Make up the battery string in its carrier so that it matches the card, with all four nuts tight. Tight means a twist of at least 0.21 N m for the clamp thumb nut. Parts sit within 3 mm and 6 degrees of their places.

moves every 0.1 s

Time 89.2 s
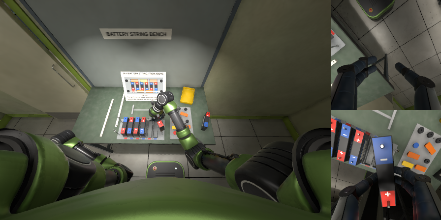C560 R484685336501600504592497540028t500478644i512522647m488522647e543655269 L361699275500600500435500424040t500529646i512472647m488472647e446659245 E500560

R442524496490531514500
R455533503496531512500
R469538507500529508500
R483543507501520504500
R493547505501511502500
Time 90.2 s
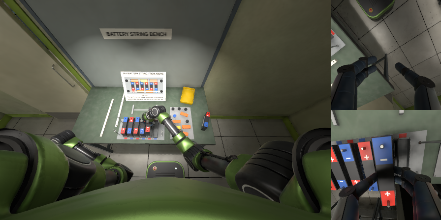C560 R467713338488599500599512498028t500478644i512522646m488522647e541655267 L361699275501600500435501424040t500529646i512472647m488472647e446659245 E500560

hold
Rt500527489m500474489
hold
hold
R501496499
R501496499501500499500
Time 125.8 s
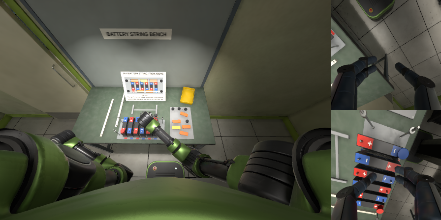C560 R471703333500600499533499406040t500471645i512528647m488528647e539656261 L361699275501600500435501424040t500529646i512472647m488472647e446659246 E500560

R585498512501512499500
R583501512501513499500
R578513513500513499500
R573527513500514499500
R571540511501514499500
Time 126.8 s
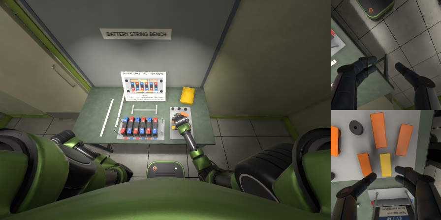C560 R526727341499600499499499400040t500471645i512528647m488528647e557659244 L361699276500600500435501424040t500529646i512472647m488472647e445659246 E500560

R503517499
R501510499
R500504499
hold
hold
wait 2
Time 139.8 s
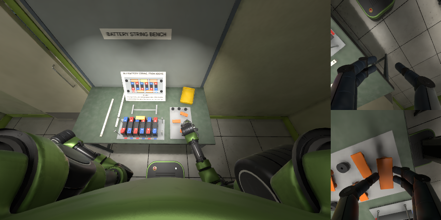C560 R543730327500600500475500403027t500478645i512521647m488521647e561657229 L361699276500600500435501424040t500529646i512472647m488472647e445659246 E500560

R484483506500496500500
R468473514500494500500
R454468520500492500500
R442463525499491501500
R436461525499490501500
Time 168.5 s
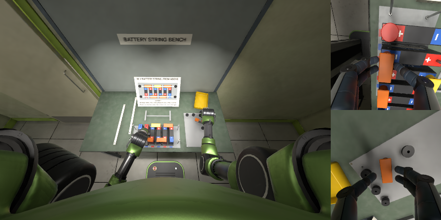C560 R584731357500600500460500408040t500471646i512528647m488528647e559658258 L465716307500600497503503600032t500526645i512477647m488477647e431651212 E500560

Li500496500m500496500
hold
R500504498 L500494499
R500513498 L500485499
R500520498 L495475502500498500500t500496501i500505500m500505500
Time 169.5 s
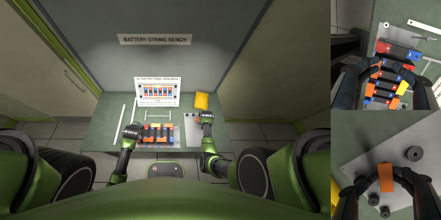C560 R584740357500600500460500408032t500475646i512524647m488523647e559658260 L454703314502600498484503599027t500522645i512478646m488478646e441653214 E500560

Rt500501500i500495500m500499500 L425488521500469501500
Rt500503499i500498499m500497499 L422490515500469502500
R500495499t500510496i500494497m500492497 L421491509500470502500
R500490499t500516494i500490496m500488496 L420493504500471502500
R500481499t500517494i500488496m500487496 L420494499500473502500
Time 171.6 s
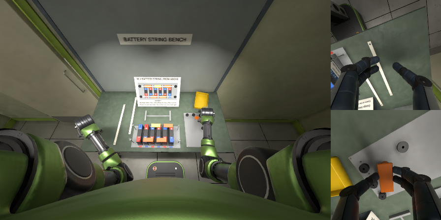C560 R578725356500600500462500408027t500478645i512522646m488521647e558658254 L375699319500600500410500543029t500524646i512478647m488478647e446659245 E500560

R437469490500493501500
R432468489500492501500
R429468489499491500500
R429468489499490501500
R430467489499490501500
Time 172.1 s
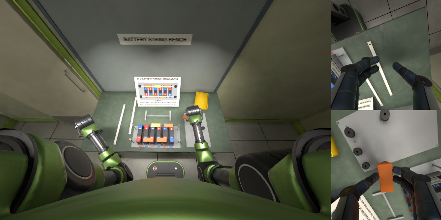C560 R548712352501600500474500403027t500478645i512522646m488521647e556659249 L375699319500600500410500543029t500524646i512478647m488478647e446659246 E500560

R429469488499490501500
R427476488499491501500
R425485487499491501500
R423493487499491501500
R423497486499492501500
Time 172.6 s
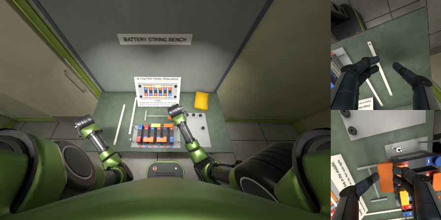C560 R515702347501600499488499401027t500478645i512522646m488521647e552658254 L375699319500600500410500543029t500524646i512478647m488478647e446659246 E500560

R422498486499493501500
R423498486499494501500
R423498486499495501500
R424498485499496501500
R427499485500497501500
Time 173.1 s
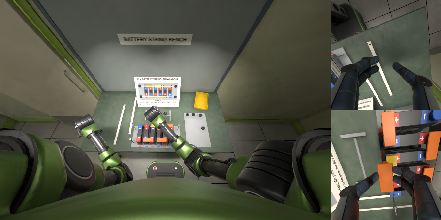C560 R484702342501600498497498400027t500478645i512522646m488521647e539656263 L376699319500600500410500543029t500524646i512478647m488478647e446659246 E500560

R432500486500498501500
R448508489
R466515493
R484519496
R494517498
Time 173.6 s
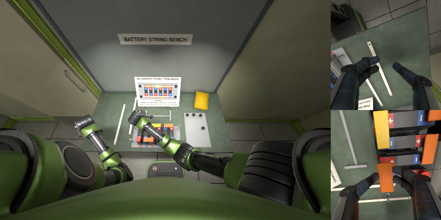C560 R459706337500600497499497400027t500478645i512522646m488521647e527651268 L376699319500600500410500543029t500524646i512478647m488478647e447659246 E500560

R500513499
R502508499
R502504499
R501501499
hold
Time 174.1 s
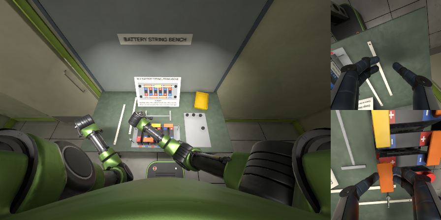C560 R458710337500600498499498400027t500478645i512522646m488521647e527651268 L376699319500600500410500543029t500524646i512478647m488478647e446659246 E500560

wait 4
R502499499
hold
R502499499
hold
hold
R502501499
R502504499500499500500
R503507499
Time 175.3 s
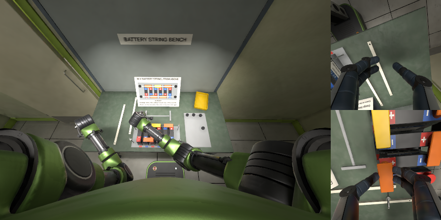C560 R459711337500600498499498400027t500478645i512522646m488521647e527651268 L376699319500600500410500543029t500524646i512478647m488478647e446659246 E500560

R502510499
R501511499
R501511499
R501508498
hold
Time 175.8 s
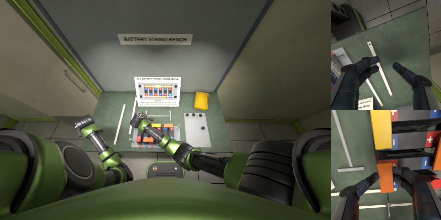C560 R459716337500600497500497400027t500478645i512521646m488521647e527651268 L376699319500600500410500543029t500524646i512478647m488478647e446659246 E500560

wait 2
Rt500507498i500494498m500493498
Rt500501500i500500501m500499500
Rt500499500i500502500m500501500
Rt500498500i500503500m500503500
Rt500497500i500504500m500504500
Rt500497500i500503500
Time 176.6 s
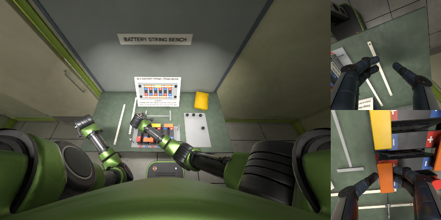C560 R459716337500600497500497400032t500475645i512524646m488523647e527651268 L376699319500600500410500543029t500524646i512478647m488478647e446659246 E500560

Rt500498500m500503500
Ri500501500m500502500
R501493500t500499500i500501500 L503500504500499500500
R501483500 L506502513500497500500
R508475501500505501500t500499500i500502500m500501500 L512510525500494500500
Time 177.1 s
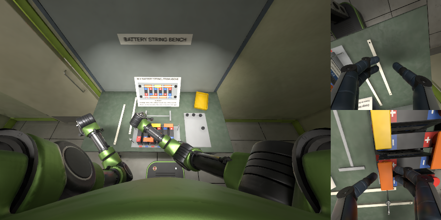C560 R459713337500600498500498400038t500472645i512527647m488527647e527651268 L377700322500600500409500541029t500524646i512478647m488478647e446659247 E500560

R519473502500512500500t500499500i500501500 L520520537500490500500
R538478504500525500500i500501500 L526531546500487500500
R558485504500538500500 L529537552500484500500
R574490502500549500500 L530541553500482500500
R581492499500556500500 L530542553500481500500
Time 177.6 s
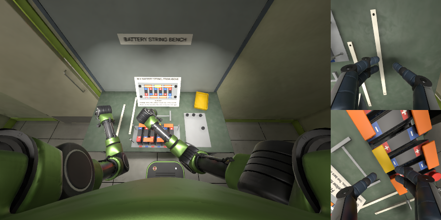C560 R481705339497600498451497413040t500471645i512528647m488528647e535654265 L388715343500600499402501519029t500524646i512478647m488478647e440658259 E500560

R580492494500557500500 L526542544501483500500
R575493489502556501500 L519541533501487500500
R572493484507553505500 L512536518501492500500
R571493478515551512500 L506527507
R568495474519550517500 L503517500
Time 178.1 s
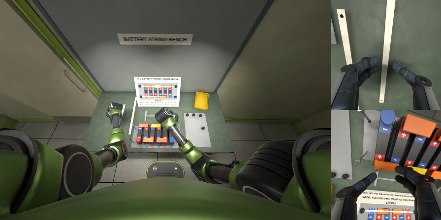C560 R513702332489598514403493478040t500471645i512528647m488528647e550658253 L395732354501600499400501504029t500524646i512478647m488478647e437654273 E500560

R560499473519550520500 L502509499
R549504477514551522500 L501504498
R538507482510553524500
R528508487506553525500
R522508490503553525500
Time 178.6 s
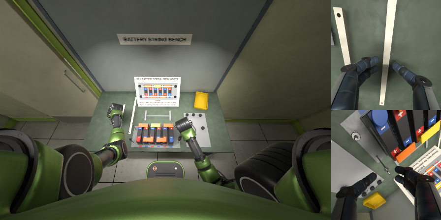C560 R531704325481587546424458549040t500471645i512528647m488528647e563658231 L394734355501600500400501504029t500524646i512478647m488478647e436654275 E500560

R518508493499553525500
R516507495497554525500
R512505497496544520500
R507503498497526512500 L501499499
hold
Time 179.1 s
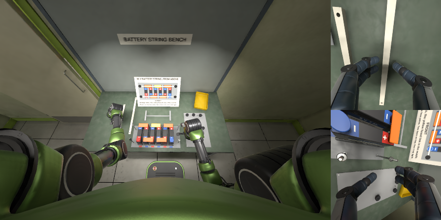C560 R537706324488584553483445582040t500471645i512528647m488528647e561657225 L394734355501600500400501504029t500524646i512478647m488478647e437654275 E500560

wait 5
R500500499
L501499499
hold
R500499499
R500499499
hold
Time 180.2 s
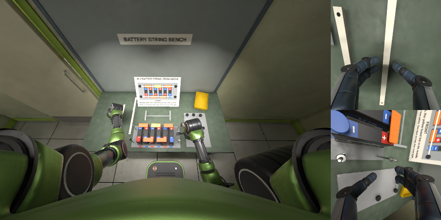C560 R537706324488584553483446582040t500471645i512528647m488528647e561657225 L395734355501600500400501504029t500524646i512478647m488478647e437654275 E500560

R501500499500503501500
R504503502496519508500
R508506505492536515500
R511508511487549519500 L500499499
R512509515485553519500
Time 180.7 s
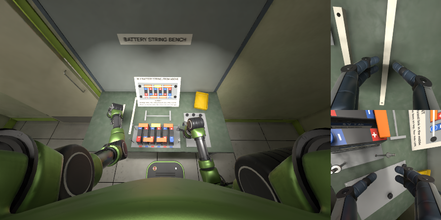C560 R539708326494587549522453585040t500471645i512528647m488528647e559657228 L395734355501600500400501504029t500524646i512478647m488478647e437654275 E500560

R515509522481553517500
R518509528478552515500
R524510537474551513500
R530512544472551510500
R538512549476551508500
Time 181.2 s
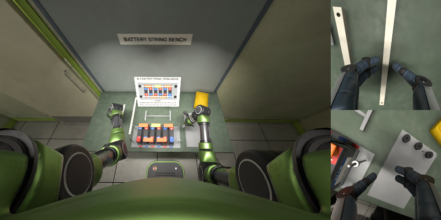C560 R548714339502599516587490548040t500471645i512528647m488528647e557659252 L395734355501600500400501504029t500524646i512478647m488478647e437654275 E500560

R543511551483552505500
R549511550491554503500
R555511548497557502500
R561511546501557500500
R562512542502555499500
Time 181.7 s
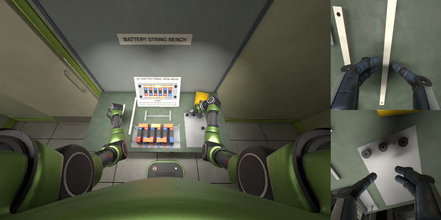C560 R571719361499600498594500466040t500471645i512528647m488528647e564654273 L394734354501600500400501504029t500524646i512478647m488478647e437654274 E500560

R553517533502544499500
R539523523502531499500
R522524512501517498500
R509521504501507498500
R502515499
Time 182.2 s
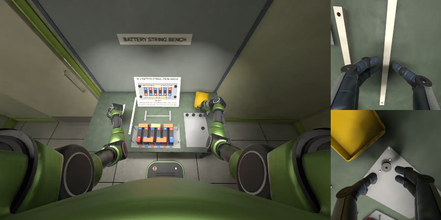C560 R587728371499600499569500428040t500471645i512528647m488528647e570651281 L394734354500600500400500504029t500524646i512478647m488478647e436654274 E500560

R500509498
hold
hold
hold
hold
hold
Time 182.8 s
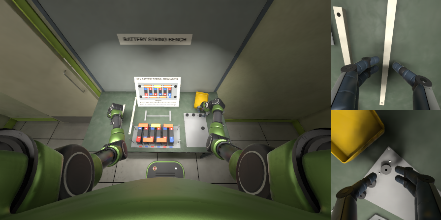C560 R587731371500600499569500428040t500471645i512528647m488528647e570651281 L394734355500600500400500504029t500524646i512478647m488478647e437654274 E500560

L500508499500499501500
L499517499
L499523499
L499521499
L500514499
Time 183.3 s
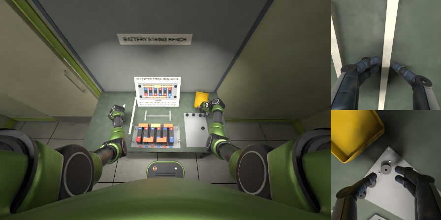C560 R587731371500600499569500428040t500471645i512528647m488528647e570651281 L394742354500600500400500503029t500524646i512478647m488478647e436653277 E500560

hold
hold
Lt500495500i500504500m500504500
Li500505500m500505500
Lt500494500i500505500m500505500
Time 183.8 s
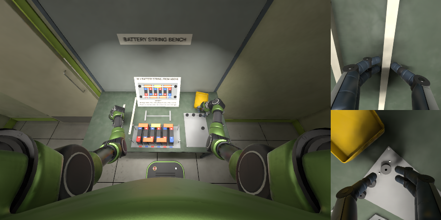C560 R587731371500600500569500428040t500471645i512528647m488528647e570651281 L394742355500600500400500503021t500519646i512481647m488481647e436653278 E500560

L500499499t500494500i500505500m500505500
L500498499t500495500i500505500m500505500
L500493499t500499500i500505500m500505500
L500487499t500494498i500504499m500504499
L500476499t500484493i500511495m500511495
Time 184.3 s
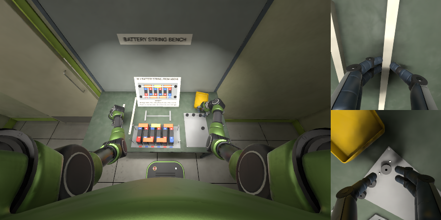C560 R587731371500600499569500428040t500471645i512528647m488528647e570651281 L394740354500600500400500503014t500516646i512485647m488485647e436653277 E500560

L500470498t500475487i500517492m500517492
L500475498t500474486i500520491m500520491
L500486499m500520491
Li500521491m500521491
hold
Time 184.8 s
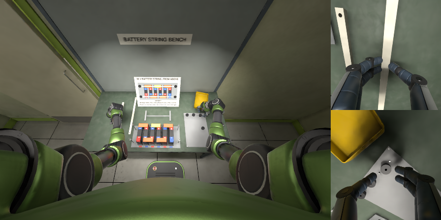C560 R587731371500600499569500428040t500471645i512528647m488528647e570651281 L394732355500600500400500503012t500514644i512485647m488485647e437654274 E500560

hold
hold
hold
L508490498500504500500
L517481497500509500500
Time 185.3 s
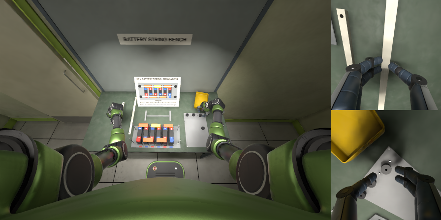C560 R587731371500600499569500428040t500471645i512528647m488528647e570651281 L396731354500600500400500506012t500514644i512485647m488485647e437654273 E500560

L535469495500517499500
L550460494500525498500
L562453492500531498500
L567451491499534498500
L569452489499535498500
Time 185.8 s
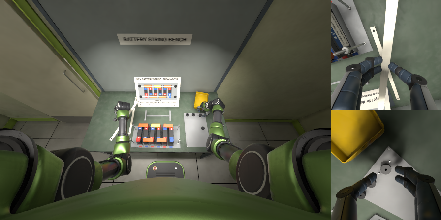C560 R587731371500600499569500428040t500471645i512528647m488528647e570651281 L420712352501600499411501546012t500514644i512485647m488485647e444658259 E500560

L571456489499536498500
L575465490499538498500
L579475491498540498500t500477488i500521490m500521490
L582482490498542498500
L583486488498542498500
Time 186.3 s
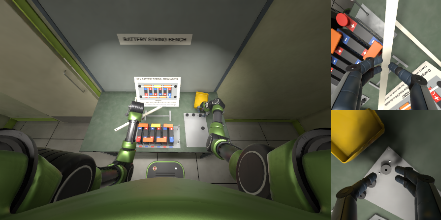C560 R587731372500600499569499428040t500471645i512528647m488528647e570650281 L454699347501600496453504588012t500514644i512485647m488485647e446659250 E500560

L580488481498540499500
L573491474498537499500
L556500473499530499500
L538510478499522498500
L520517487499512498500
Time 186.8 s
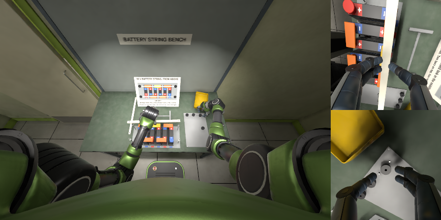C560 R587731372500600500569500428040t500471645i512528647m488528647e569650281 L480699338498600494499506600012t500514644i512485647m488485647e446659246 E500560

L508519494
L502515498
L500509499
L499504499
hold
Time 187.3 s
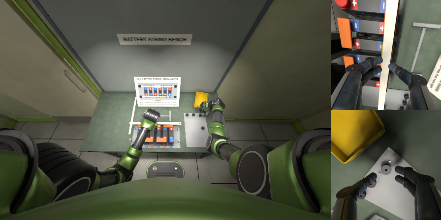C560 R587731372500600499569500428040t500471645i512528647m488528647e570650281 L482704337499600493501507600012t500514644i512485647m488485646e445659245 E500560

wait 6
L499499499
hold
hold
L499502499500501500500
L498504499501501500500
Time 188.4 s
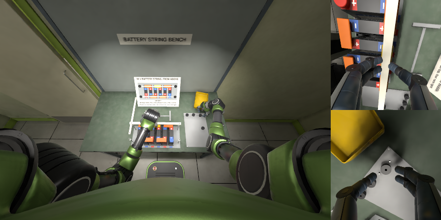C560 R587731372500600500569500428040t500471645i512528647m488528647e570650281 L481705337499600493502507600012t500514644i512485647m488485646e445659245 E500560

L498504499t500477489i500522490
L499502499
L500502499
L500503499
L499503499
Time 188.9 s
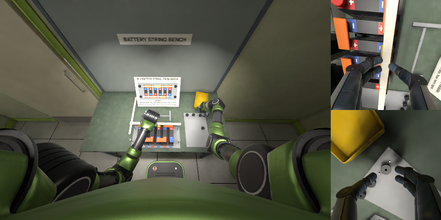C560 R587731372500600499569500428040t500471645i512528647m488528647e570650281 L481706337499600494502506600012t500514645i512485647m488485646e445659244 E500560

L499503499
L499502499
L499502499
L500502499
hold
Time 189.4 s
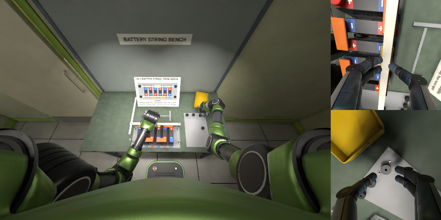C560 R587731372500600499569500428040t500471645i512528647m488528647e570650281 L481708337499600494502506600012t500514645i512485647m488485646e445659244 E500560

hold
L499499499
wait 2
L499504499
L500508499
L499512499
L499512499
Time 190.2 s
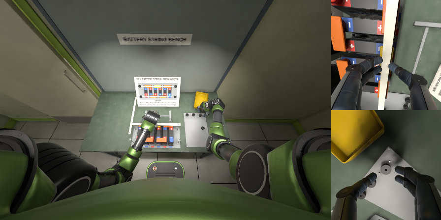C560 R587731372500600500569500428040t500471645i512528647m488528647e570650281 L481711337499600494502506600012t500514645i512485647m488485646e445659244 E500560

L499508499
hold
hold
Lt500478490i500522489m500522489
hold
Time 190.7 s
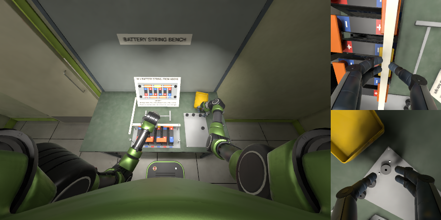C560 R587731372500600500569500428040t500471645i512528647m488528647e570650281 L481713337499600494502506600012t500514645i512485646m488485646e445659244 E500560

Lt500483493i500517493m500517493
L500500499t500494498i500506498m500506498
Lt500500499i500499500m500499500
Lt500502500i500498500m500498500
Lt500503500i500497500m500497500
Lt500504500i500496500m500496500
Lt500505500i500496500m500496500
